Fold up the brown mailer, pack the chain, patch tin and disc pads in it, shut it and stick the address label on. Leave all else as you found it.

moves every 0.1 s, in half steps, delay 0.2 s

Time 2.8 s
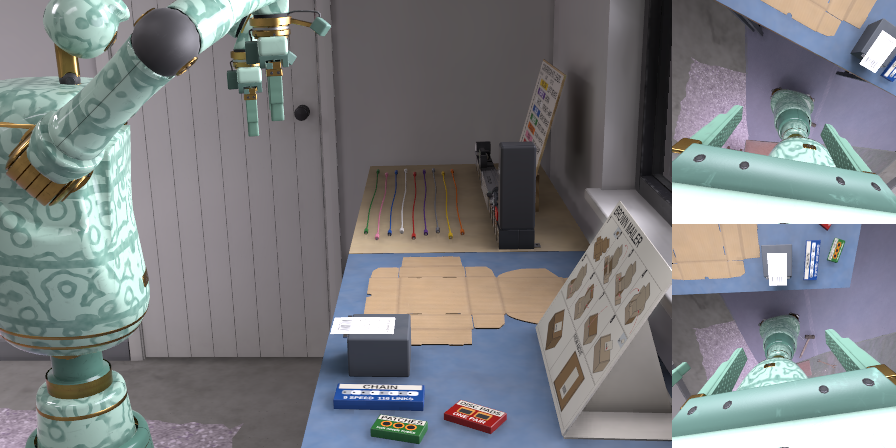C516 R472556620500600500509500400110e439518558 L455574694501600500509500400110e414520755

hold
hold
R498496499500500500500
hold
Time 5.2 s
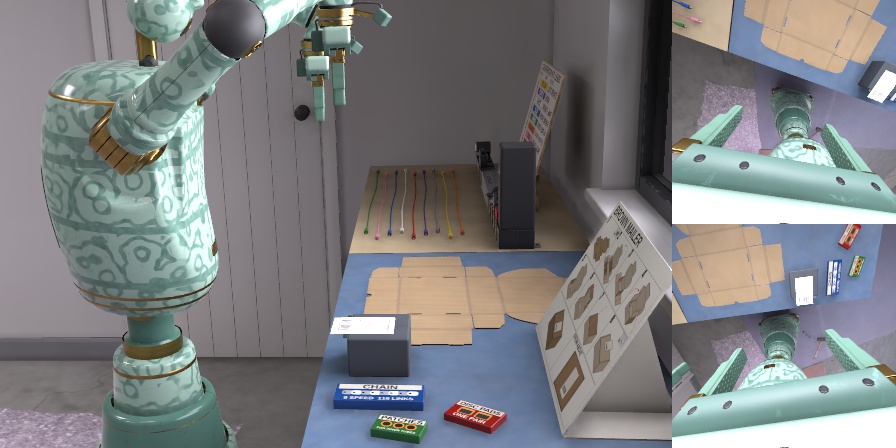C516 R502555650499600500498500400110e462517592 L492574725500600500499500400110e457519790

B529532488
B528532488
B527532488
B527531488
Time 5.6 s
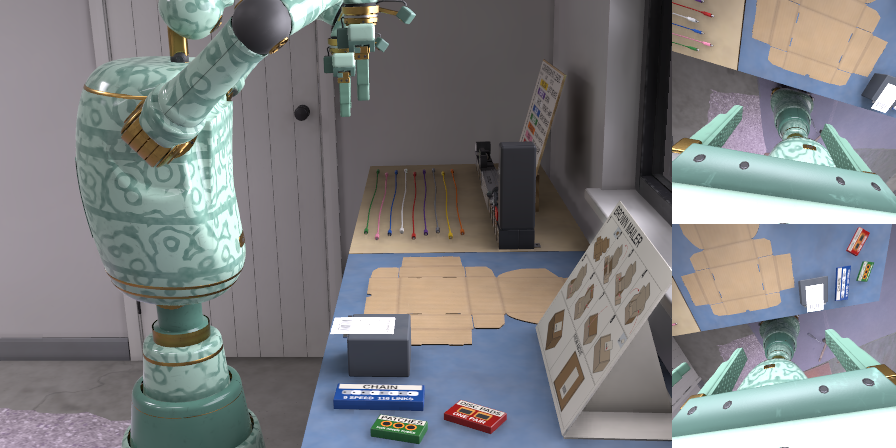C516 R513556660499600500494500400110e471517603 L506574735500600500495500400110e474519801

B526529489
B525528489
B524527490
B522525491
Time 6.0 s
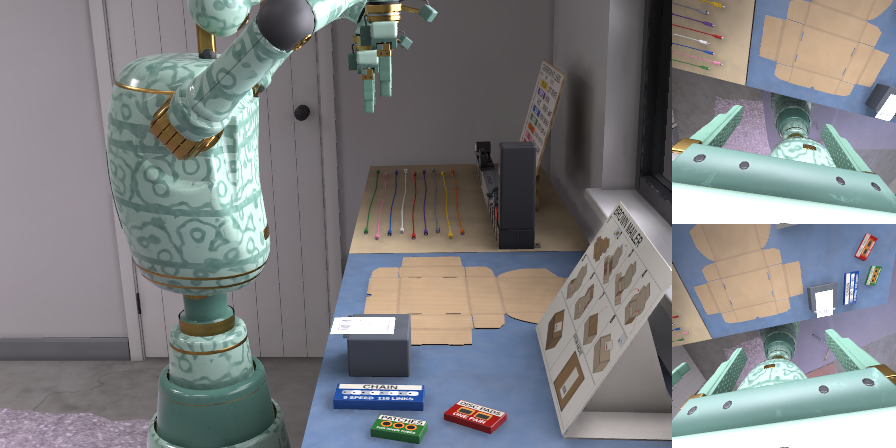C516 R524556668499600500491500400110e480517613 L520574744500600500491500400110e490519811

B520523491
B518521492
B517519493
B515516493
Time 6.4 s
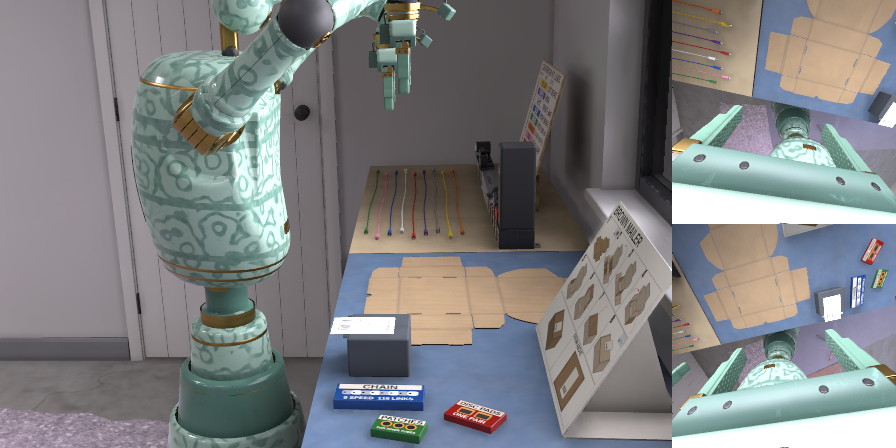C516 R532556675499600500488500401110e487517621 L530574751500600500489500401110e502519819

B512514494
B510512496
B508509497
B505506498
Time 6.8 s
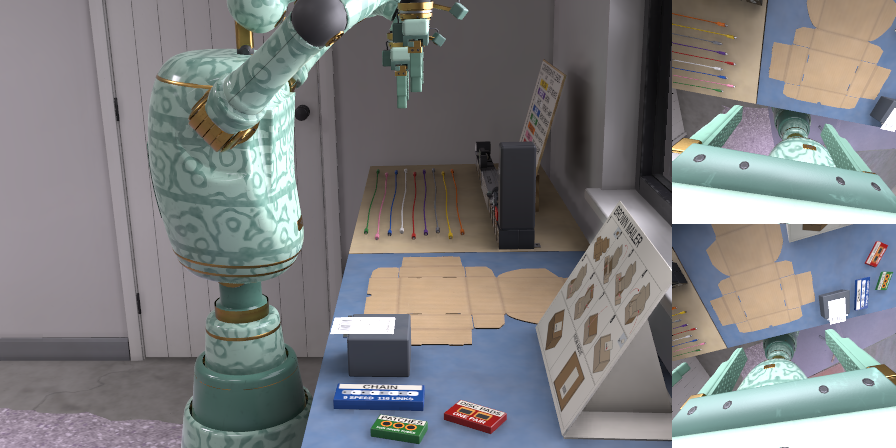C516 R538556679499600500486500401110e492517626 L537574755500600500487500401110e510519823

B503503499
hold
hold
hold
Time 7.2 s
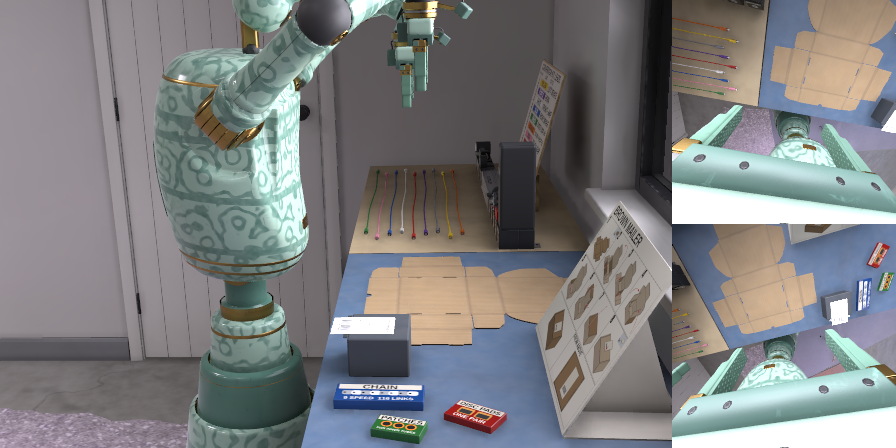C516 R540556680499600500486500401110e493517627 L539574756500600500487500401110e513519824

hold
hold
hold
hold
L501500498
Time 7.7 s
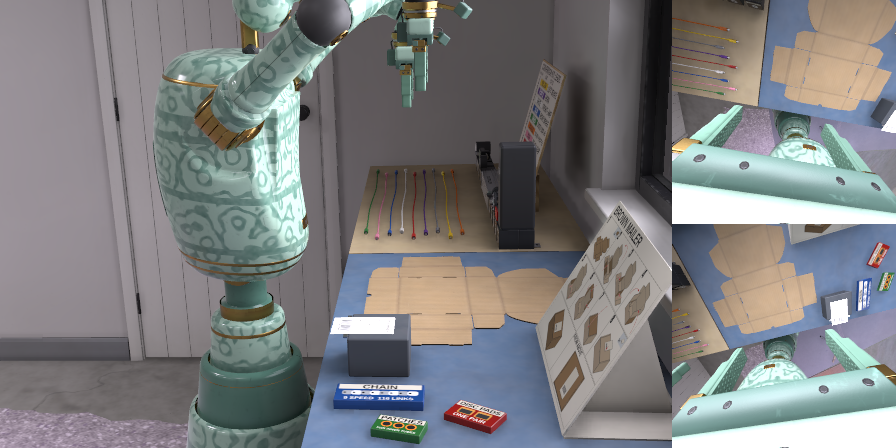C516 R539556680499600500486500401110e493517627 L539574756500600500487500401110e513519824

L508502494501502498500
L521508488499506496500e520516490
L530512481499508496500e532530486
L540518476500510494500e539538480
L549522468499512491500e545546475
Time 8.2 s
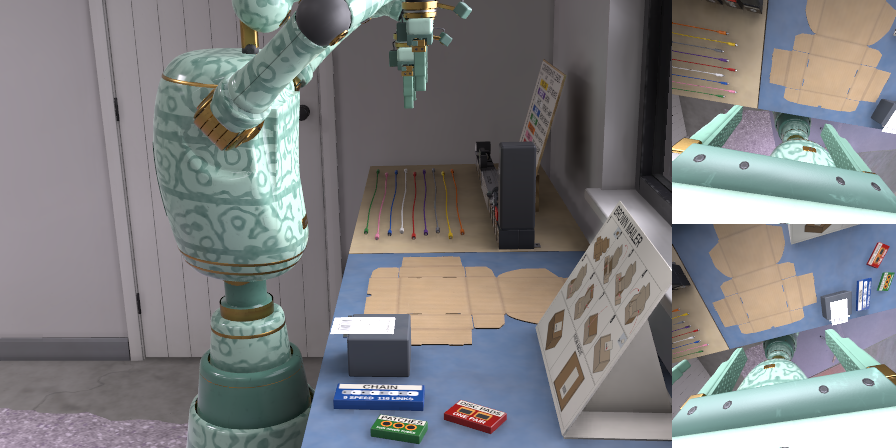C516 R539555680499600500486500401110e493517627 L542575754502600500484500401110e517522822

L555528462497512490500e548556472
L560536459494510492500e551572469
L563544458494508494500e550584466
L564552461492506493500e545594467
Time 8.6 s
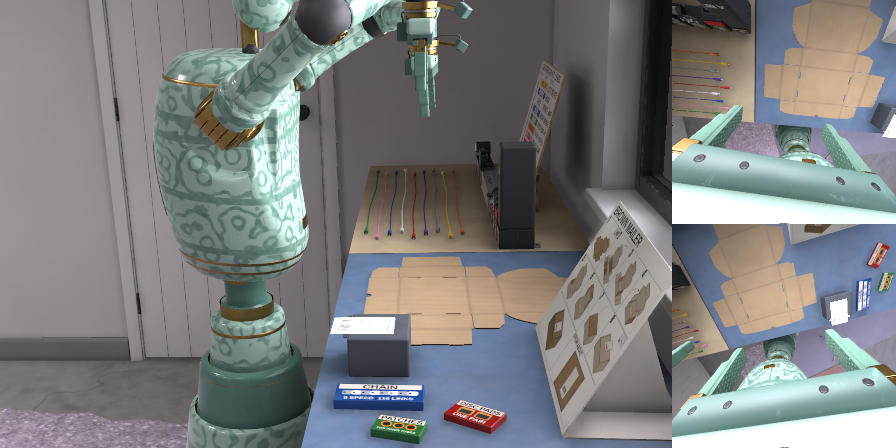C516 R539556680499600500486500401110e493517627 L553580746507600498476500403110e527535816

L563562465491502495500e536600470
L558570471491498497500e527606471
L553578480492494499500e517612474
L548582491493492502500e509610474
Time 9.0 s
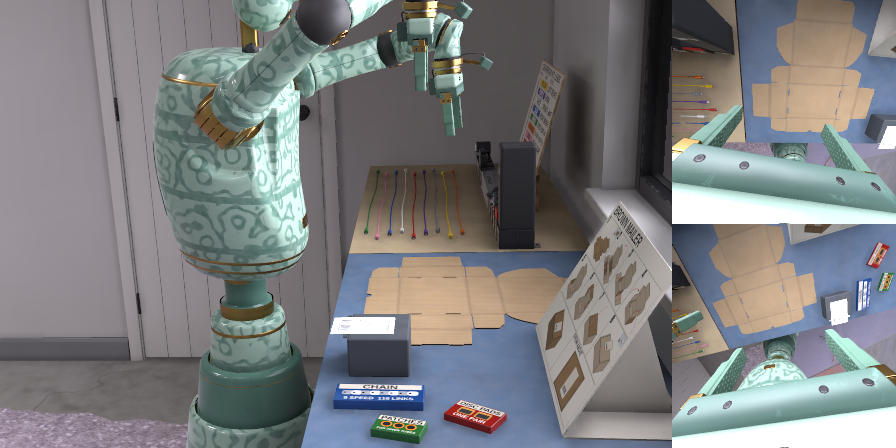C516 R539556680499600500486500401110e493517627 L567593738509599492473495404110e535556808

L538588500496490505500e500606477
L527590507498488506500e492598480
L519586513499486508500e487586483
L509578516501488509500e486572487
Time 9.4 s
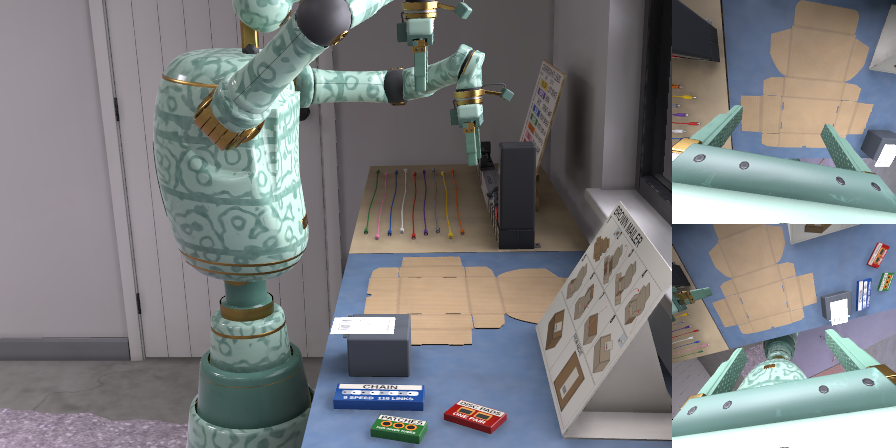C516 R540556680499600500486500401110e493517627 L576611737505599488479490403110e536578803

L504564514502490507500e484556492
L500546513501492504500e487540494
L499526508501496503500e492522497
L499512504e496510499
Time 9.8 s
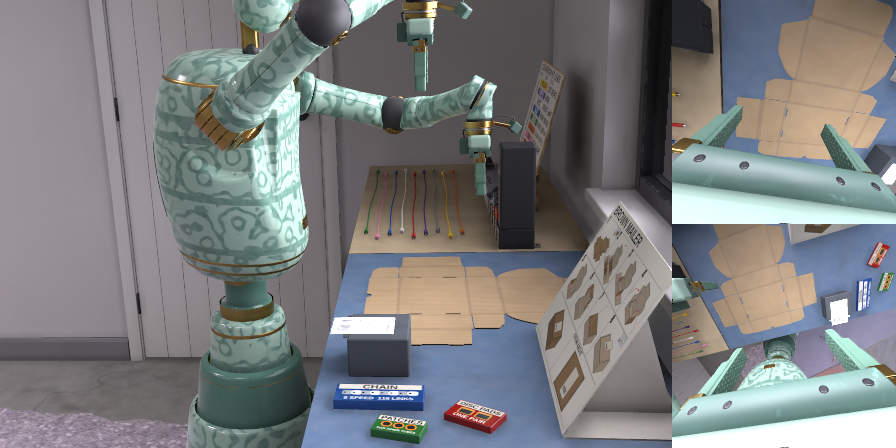C516 R540555680499600500486500401110e493517627 L578627740499599489489489401110e533591801

hold
hold
hold
hold
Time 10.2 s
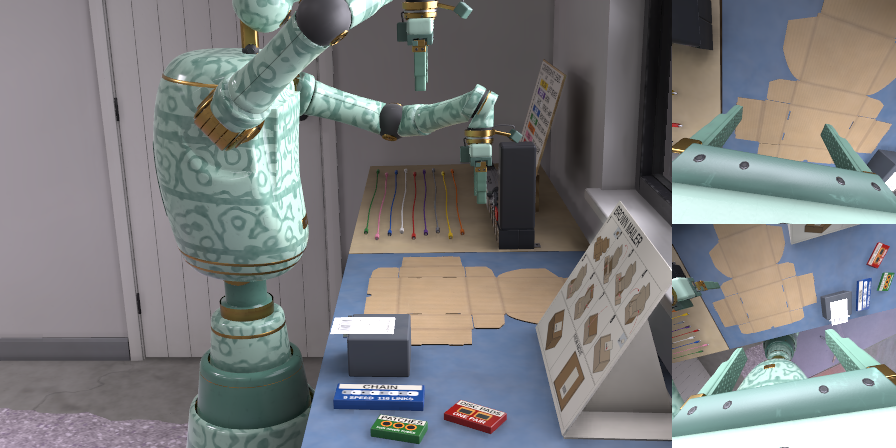C516 R539556680499600500486500401110e493517627 L578630741499599489490489401110e532592800

hold
L498496499
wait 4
R499502504502502501500
R499506508506502502500
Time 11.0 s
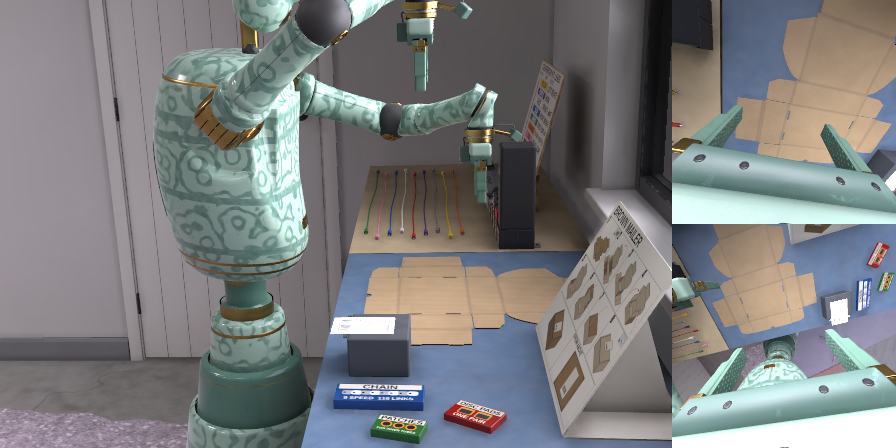C516 R539556680499600500486500401110e493517627 L578630741499599490490489401110e532592800

R499510515509504503500e505508498
R499512523513508506500e507510498
R498516531518512508500e510514497
R498518537523514512500e512518496
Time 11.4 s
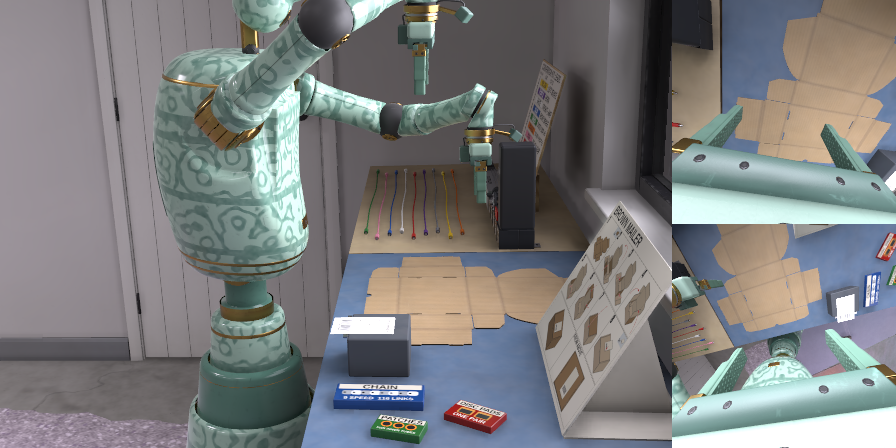C516 R539558683497600506482506402110e495519627 L578630741499599490490489401110e532592800

R496520543526518515500e513524492
R495518551530522517500e515526493
R494516559535528522500e516532491
R494510566539532528500e518538489
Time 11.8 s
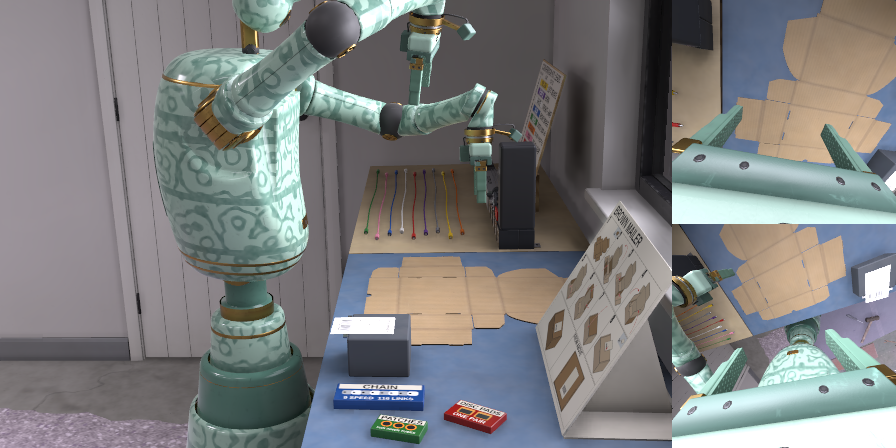C516 R539562693488596526468521408110e498523626 L578630741499599490490489401110e532592800

R497504569543538536500e518540489
R499496571544542543500e517546487
R505486572548548552500e517550487
R514474570549552561500e515552486
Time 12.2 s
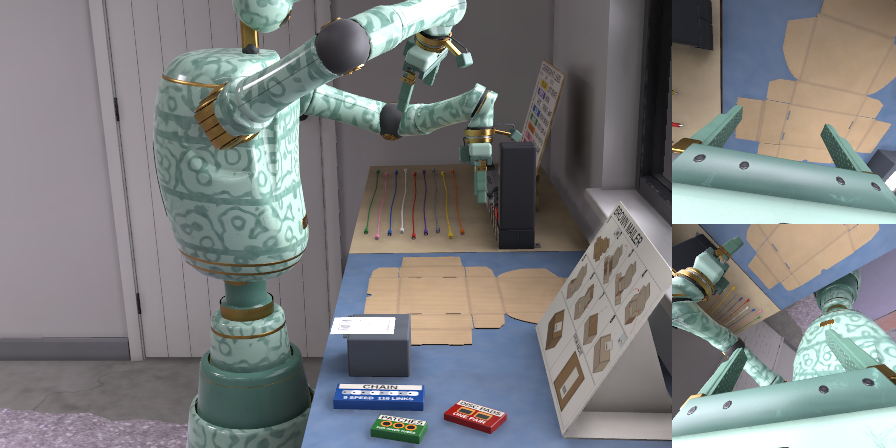C516 R538563708477579557437533430110e502532624 L578630741499599490490489401110e532592800

R525466563549556572500e515558486
R539460554548560582500e513562486
R556458540548560593500e512564485
R576460524551560604500e508562488
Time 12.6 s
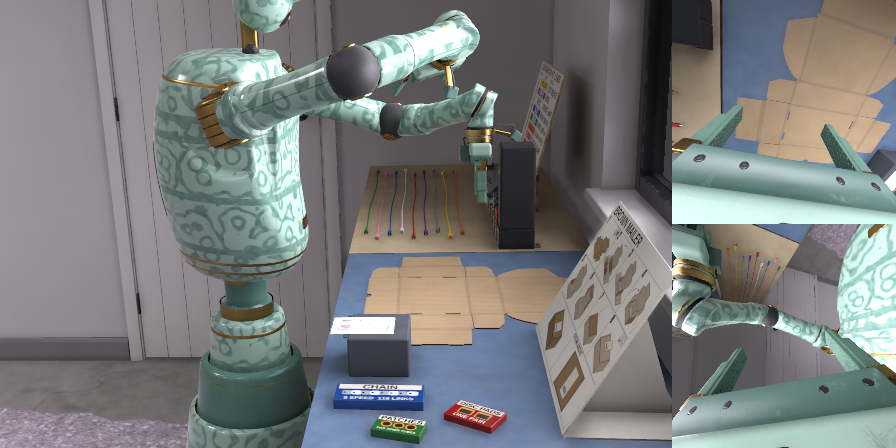C516 R544557722477540589404506472110e505543622 L578630741499599490490489401110e532592800

R595472505551560615500
R611492485550556625500
R622518466554554633500
R627550451556552638500
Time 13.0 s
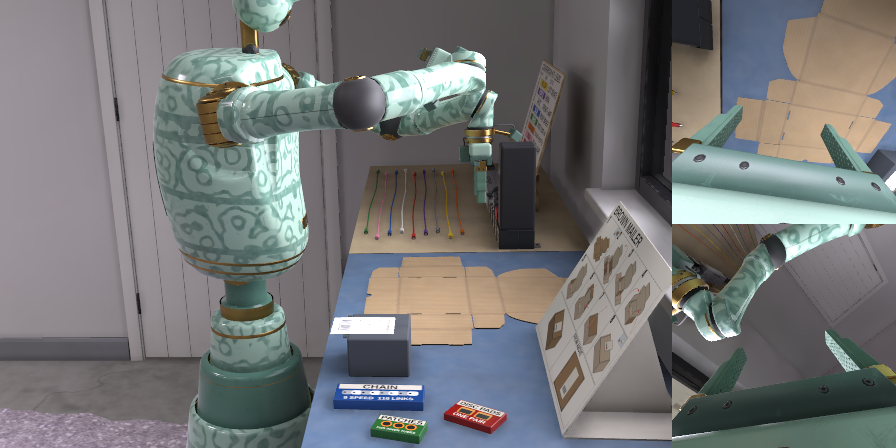C516 R563551724506496600427432501110e507556620 L578630741499599489490489401110e532592800

R623588437557550642500
R612620426558548645500
R594638424558548638500
R573632428550550625500
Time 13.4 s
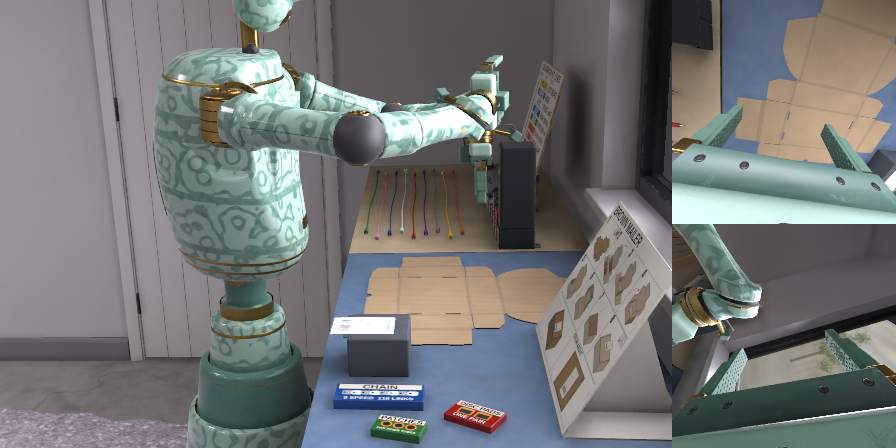C516 R590569711553490584521405475110e505570618 L578630741499599489490489401110e532592800

R556604435539548609500
R540566444526544589500e504512508
R525534458516536575500e509502511
R507518473513526568500e513492513
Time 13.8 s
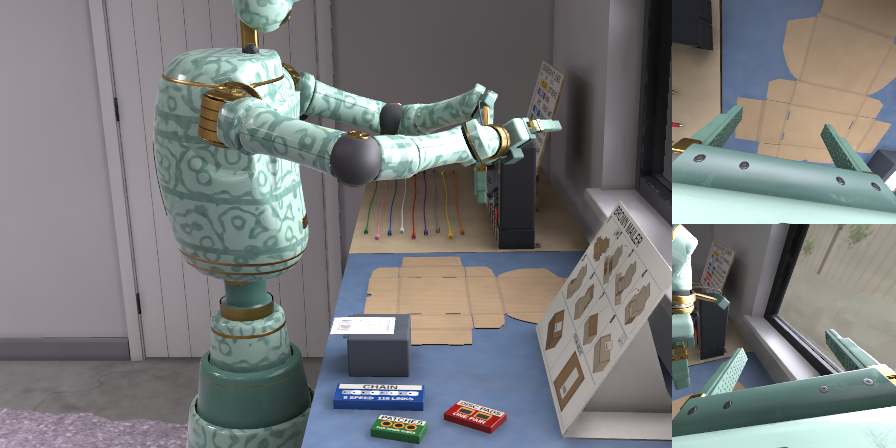C516 R603591697576522561564458436110e505577618 L578630741499599490490489401110e532592800

R489512482509518565500e513486513
R472520482508514564500e509486510
R461534478506516563500e506492506
R455552465502520562500e501502503
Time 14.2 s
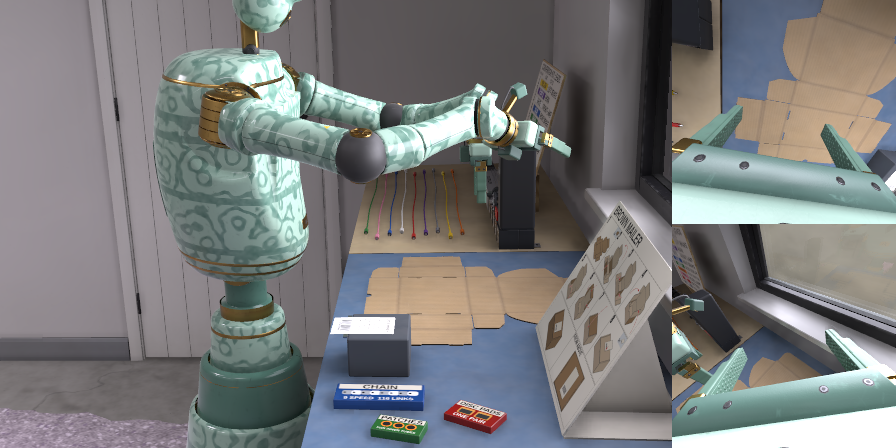C516 R601596692565554553564497424110e507575621 L578630741499599490490489401110e532592800

R453568452498524561500e499508502
R451574441494530559500e498512499
R447572438489532556500e496514499
R448566436487532550500e496514499
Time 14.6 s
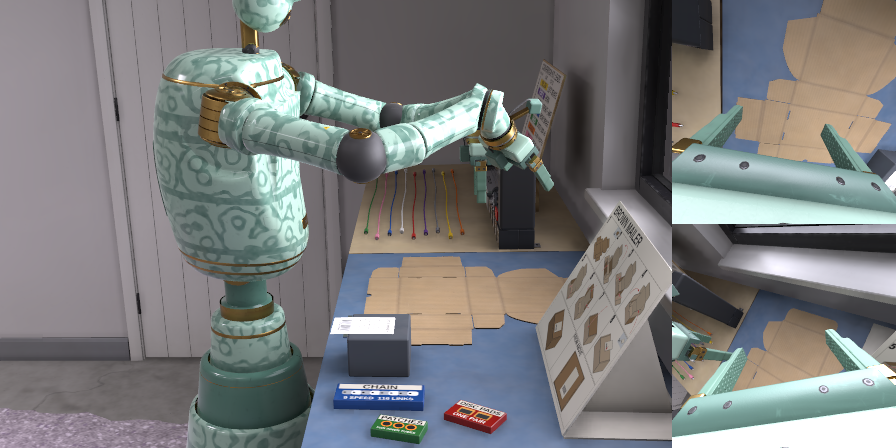C516 R591609683544579543544523413110e507577621 L578630741499599489490489401110e532592800

R451556439487530544500e496512499
R453550441486528540500e496512499
R457540447484524535500e496510499
R461534453484522528500e498510499
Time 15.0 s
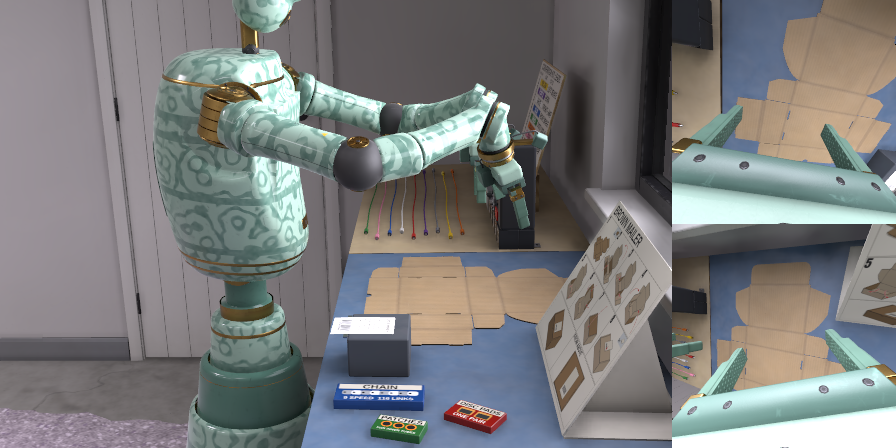C516 R580622670522594528515525404110e505580620 L578630741499599489490489401110e532592800

R466526459486520523500e496510499
R471520462489516520500e496506499
R475516468490512518500e497506501
R481512476491510514500e499506502
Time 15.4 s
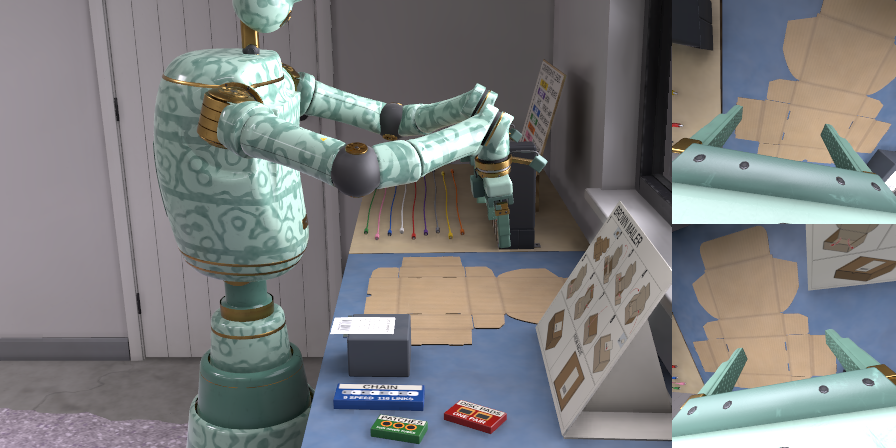C516 R573628660508598516497516401110e504582619 L578630741499599489490489401110e532592800

R487508483493508508500e500502500
R491504489496504505500e498500499
hold
hold
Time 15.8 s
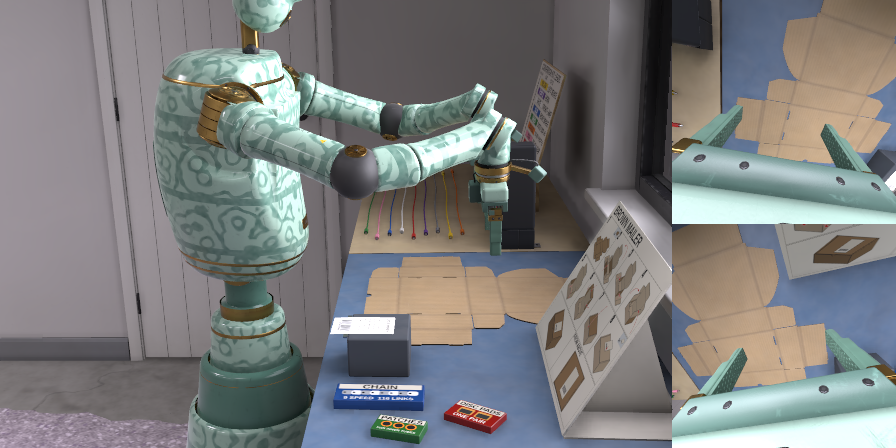C516 R570630656501599511490511401110e504583619 L578630741499599490490489401110e532592800

hold
R500520500498502499489 L500518500500500500489
R498542499498502499463 L500542500500500500463
R498572499 L499572502
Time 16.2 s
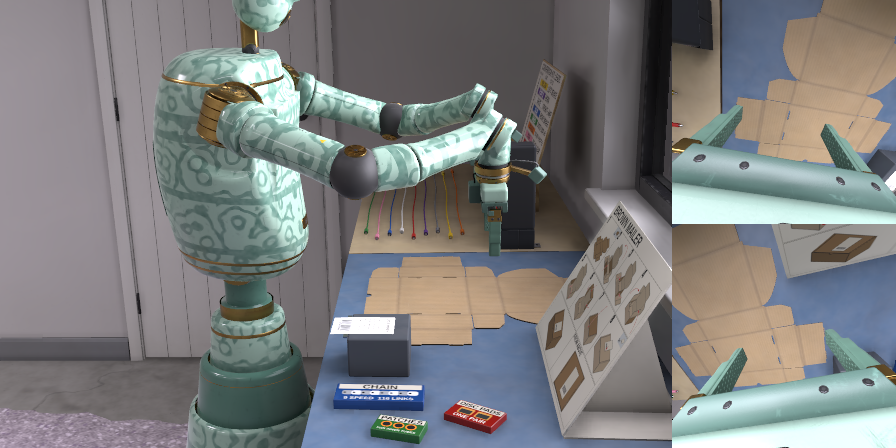C516 R570631656501599510490510401099e504583620 L578631741499599489490489401098e532592800

R500592500500500500475 L499592502501500498475
R499598502 L499596502
R500588500501500498497 L500588500501500498497
R500564500 L500564500
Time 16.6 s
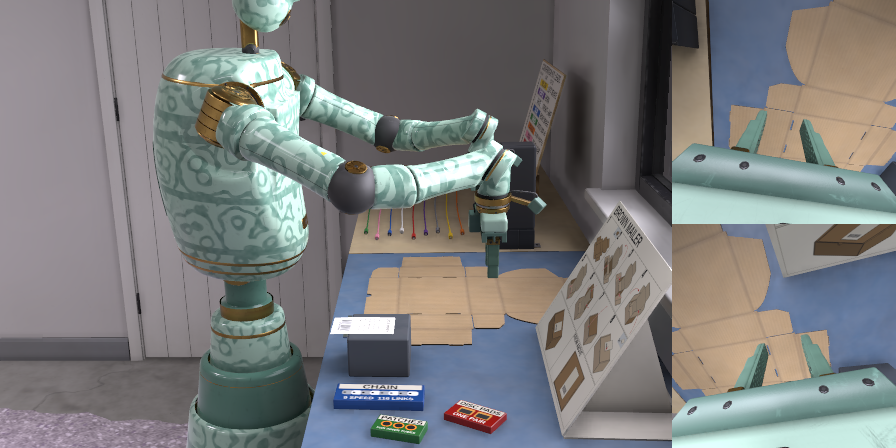C516 R570650656500599510490510401048e502592623 L578649741499599490490490401047e528602798

R498538499 L499540502
R498516499498500499500 L497518501
L498504499
R499500502
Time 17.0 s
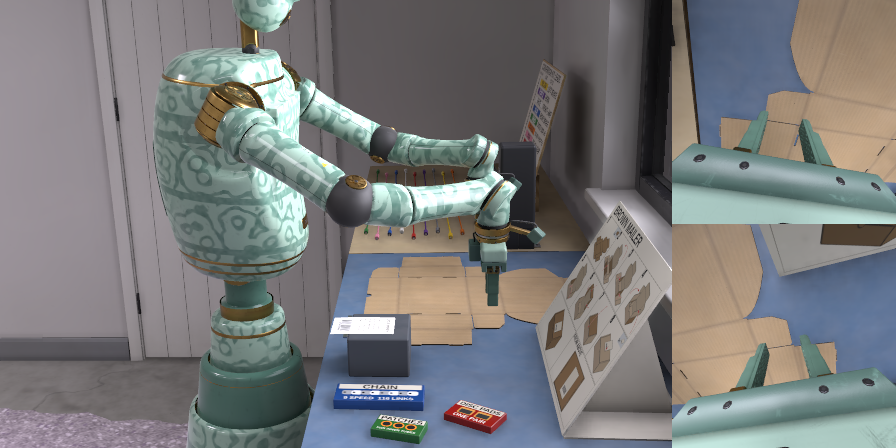C516 R569660656501600510490510401044e502597625 L578660741499600490490490401044e526606797

hold
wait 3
R498496499
hold
hold
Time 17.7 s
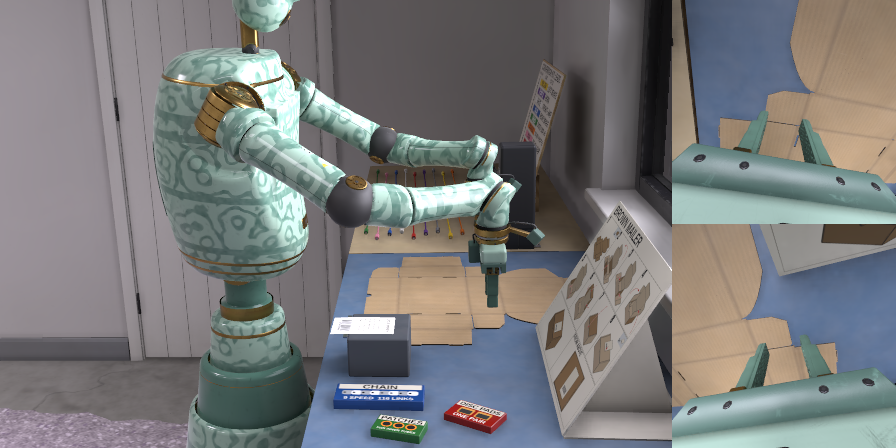C516 R569660656501600510490510401044e502597625 L578660741499600490490490401044e526606797

hold
R499512504 L499510504
R500526506 L498524506
R499544508 L497542509500498500500
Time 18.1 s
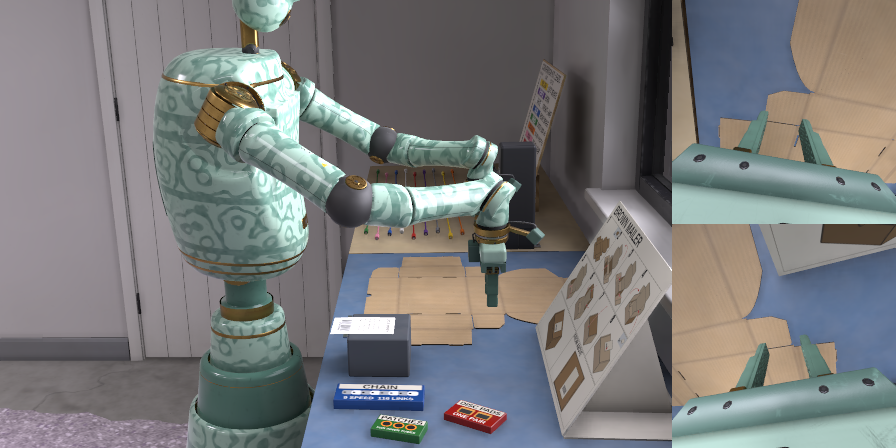C516 R569661656501600510490510401044e502597625 L578660741499600490490490401044e525606797

R499554508 L498552512
R499550508500498500500 L499546510
R498536506 L498534506
R497526503 L499524504
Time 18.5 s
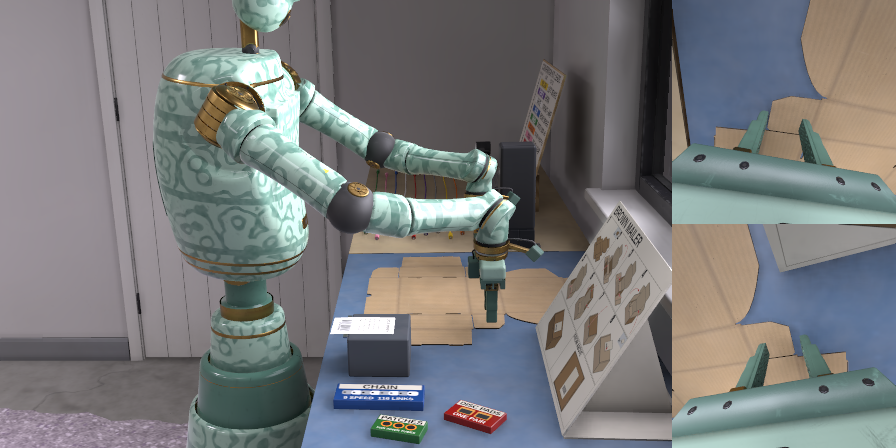C516 R569671658501600510490510401044e502602630 L578670743499600490491490401044e523610796

R500518500 L497518501
R501510498 L498510499
hold
hold
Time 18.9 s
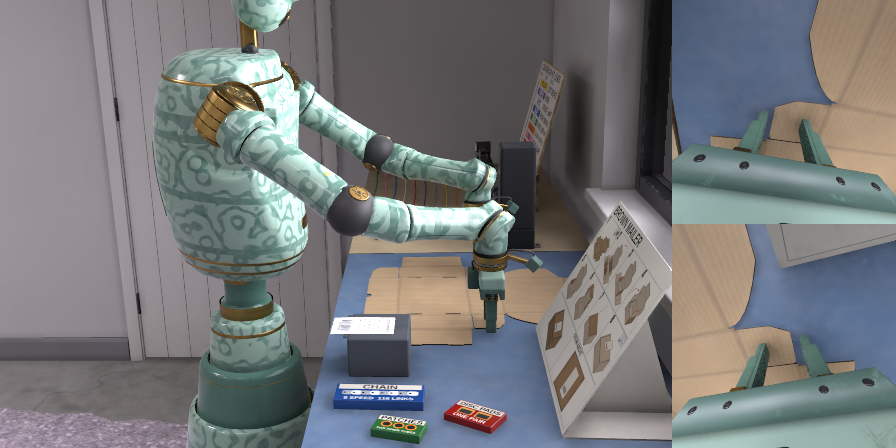C516 R569674658501600509490509401044e502603632 L578674743500600490491490401044e522611795

R502506507 L500504494
R501504515 L500502487
R503502522503500499500 L500502483
R504500527 L500500483
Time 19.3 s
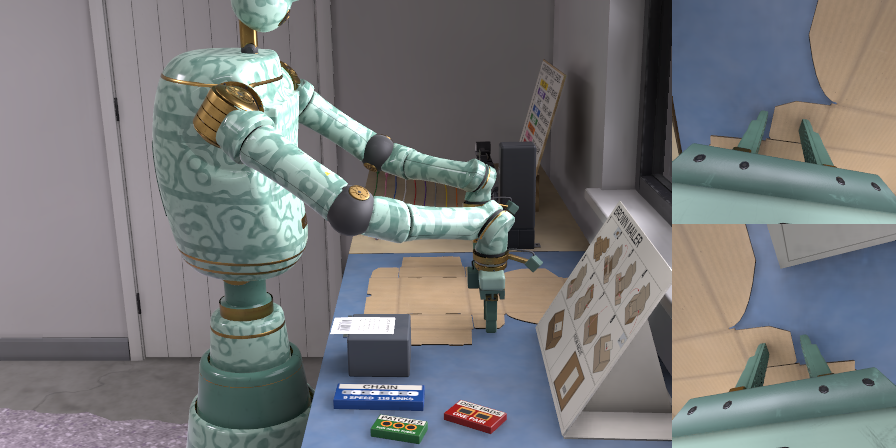C516 R569674659501600508490508401045e502603632 L577674743499600491491491401045e523611794

L500500487
hold
hold
R501490511509500499500 L499490491489500501500
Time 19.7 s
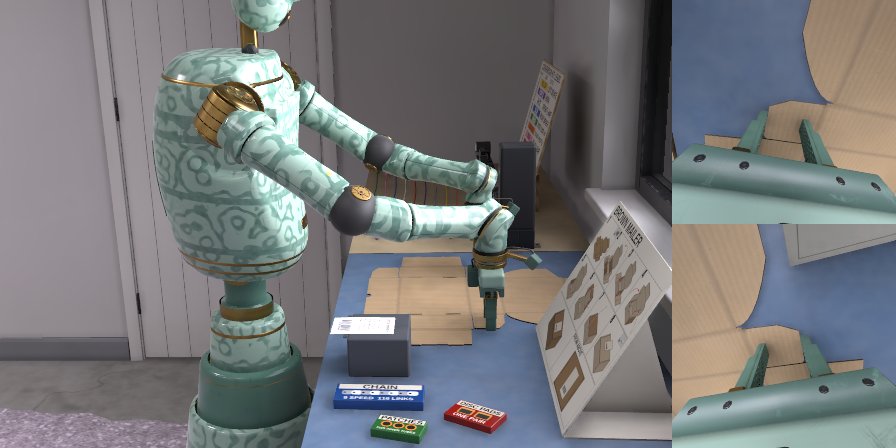C516 R570674661501600508490508401046e503603633 L577674741499600492491492401045e523610793

R501480509516500497500 L499480491483500500500
R501472511524500498500 L498472489477502500500
R500468513528500497500 L496468486472502503500
R499466515531500496500 L497464484469500504500
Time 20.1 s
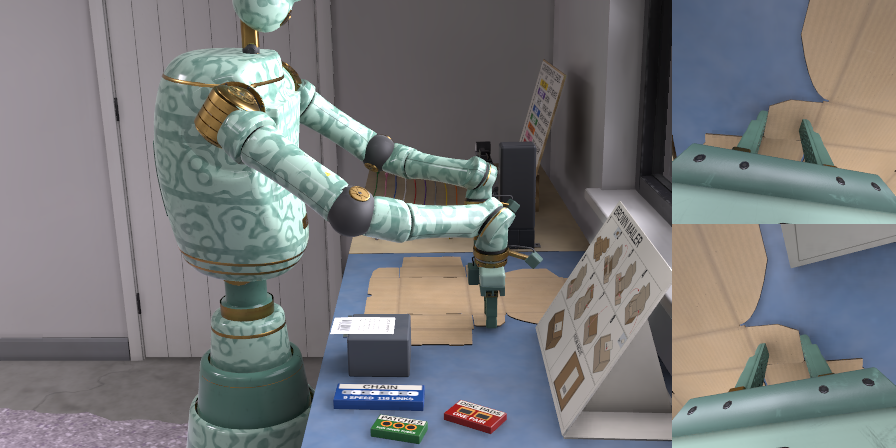C516 R570671661502599517490517402046e501603630 L578671741499599483491483402045e522611797

R500464519531498496500 L496462480467500503500
R502464524531498496500 L494464475470500502500
R502464530530500498500 L494464468470500502500
R502466539528500497500 L495468460472502503500
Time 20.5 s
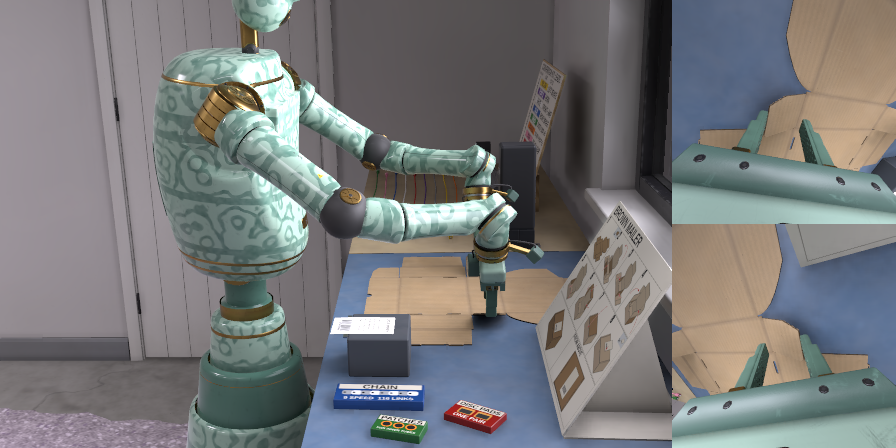C516 R570663663504593536491536407045e498602625 L578663739497593463492463407045e520611803

R503470546526500498500 L493472453473502504500
R504480550522500499500 L493480447478500503500
R505490554517500500500 L492492444482500502500
R504502556513498500500 L492504442489500502500
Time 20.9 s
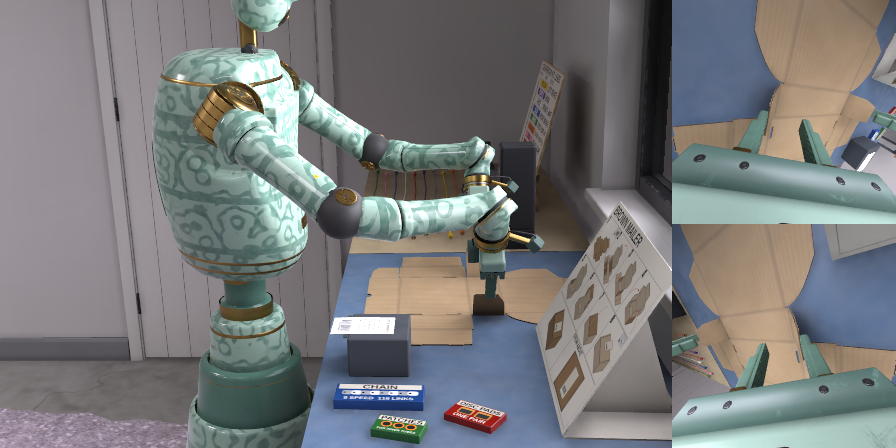C516 R571655670506586551491551415044e498603625 L577655732496586448492448415044e520611803

R505514554 L494518445
R504530550497500501500 L494532449502500501500
R504534544491502501500 L497534454509500499500
R502528537485500501500 L497528465516500497500
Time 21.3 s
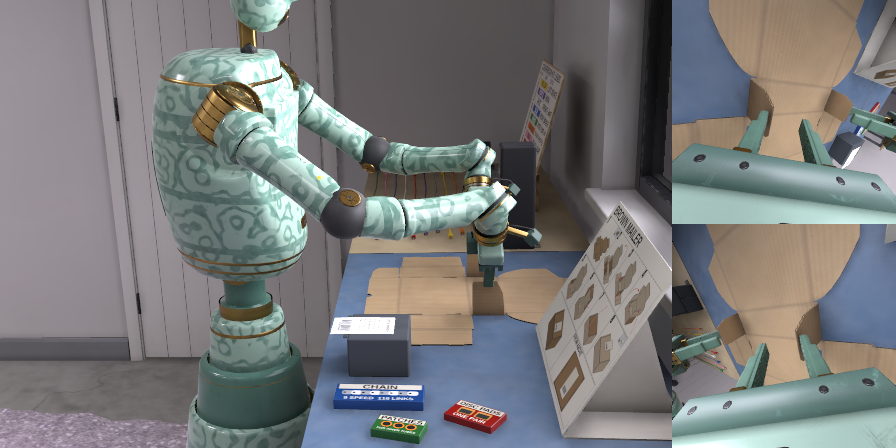C516 R572657681505584554492554416044e500605630 L576657720495584446492445417044e521613795

R499536527478500501500 L496534475520500496500
R500544517476500502500 L499542485522498497500
R503546510476500502500 L503546492524498498500
R501540504480500502500 L501542498522500497500
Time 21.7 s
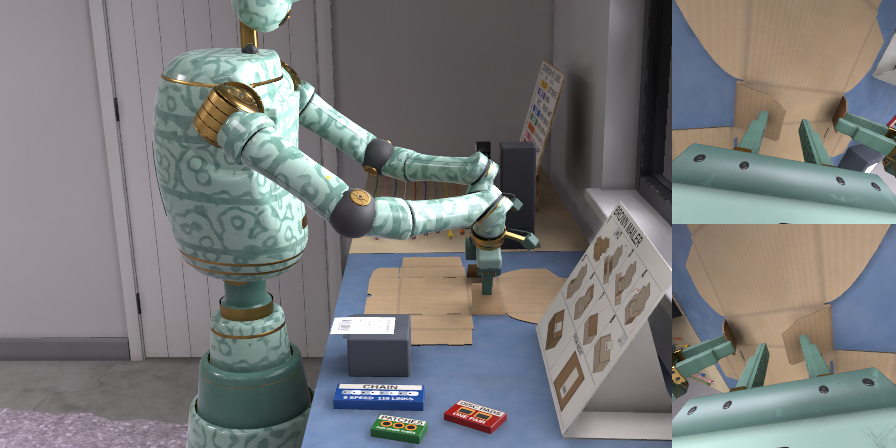C516 R572665687504591541491541409044e504605638 L575665714496591458492458410044e522611786

R499530502485500501500 L500530500516500497500
R497510497489500501500 L500508506511500498500
R499490491494500500500 L501494511509500499500
R498470482496500501500 L502476520511500499500
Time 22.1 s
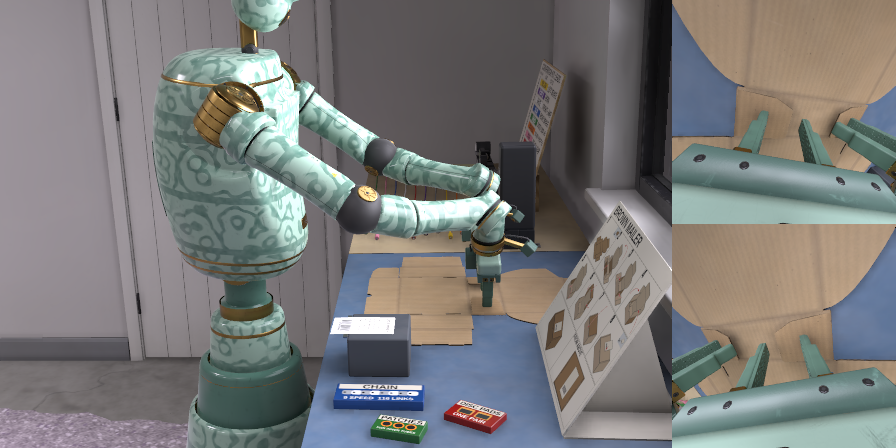C516 R572671688503595530491530405044e506605642 L575670714498595470491470405043e523610780

R496450475493500502500 L502460526513500498500
R495450466489500502500 L500464536520500498500
R495458458485500501500 L503478541523500500500
R496468463487500502500 L503490533522500499500
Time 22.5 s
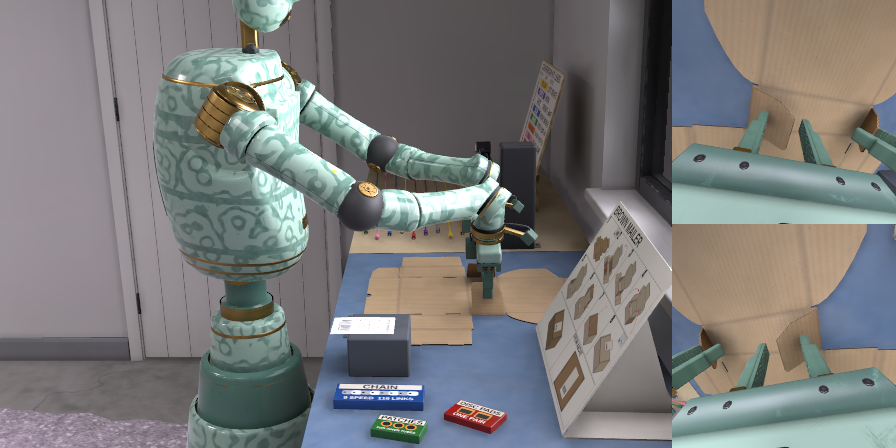C516 R572663683502597524490524403044e506601637 L576664720499598481491481402044e525608782

R493476470491498501500 L502498524518500498491
R487468487492484499500 L505502521513500498500
R481462506491466495511 L512504521511500499491
R474476521492452493500 L516506522509500499500
